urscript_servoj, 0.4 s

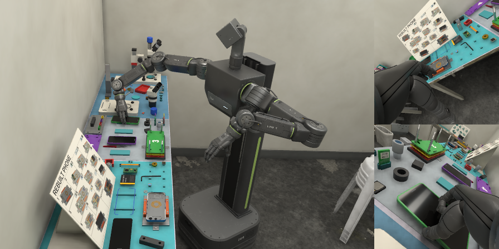R joints 83 70 -117 63 147 -68 -93, 433 -460 19, -20 8 -98, 40 91 -1, 43, tips 13 5 104, 17 29 61, 3 90 107, -11 87 103, -16 28 52. L joints 128 101 -121 138 75 -66 26, 386 322 206, 0 0 -100, -97 25 0, 81, tips 13 10 103, 18 -89 104, 3 -90 105, -11 -90 102, -24 -88 86. Torso joints 688. Base. Camera 1209 1215 1016, -52 -71 -48, -83 56 7
servoj([1.4409, 1.2249, -2.0469, 1.0915, 2.5646, -1.1814, -1.6237]) # right
rq_move(121) # right
set_thumb([0.013, 0.005, 0.104]) # right
set_index([0.017, 0.029, 0.061]) # right
set_middle([0.003, 0.090, 0.107]) # right
set_ring([-0.011, 0.087, 0.103]) # right
set_little([-0.016, 0.028, 0.052]) # right
servoj([2.2414, 1.7646, -2.1041, 2.4086, 1.3123, -1.1567, 0.4550]) # left
rq_move(0) # left
set_thumb([0.013, 0.010, 0.103]) # left
set_index([0.018, -0.089, 0.104]) # left
set_middle([0.003, -0.090, 0.105]) # left
set_ring([-0.011, -0.090, 0.102]) # left
set_little([-0.024, -0.088, 0.086]) # left
set_torso([0.688])
set_base([0.000, 0.000, 0.0000])

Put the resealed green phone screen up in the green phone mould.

servoj([1.6413, 1.3626, -1.9913, 1.2979, 2.3906, -1.2520, -1.3631]) # right
rq_move(167) # right
set_thumb([0.012, 0.020, 0.103]) # right
set_index([0.017, 0.029, 0.060]) # right
set_middle([0.003, 0.083, 0.108]) # right
set_ring([-0.010, 0.080, 0.104]) # right
servoj([2.2415, 1.7670, -2.1033, 2.4098, 1.3126, -1.1575, 0.4537]) # left
set_base([0.000, 0.000, -0.0001])
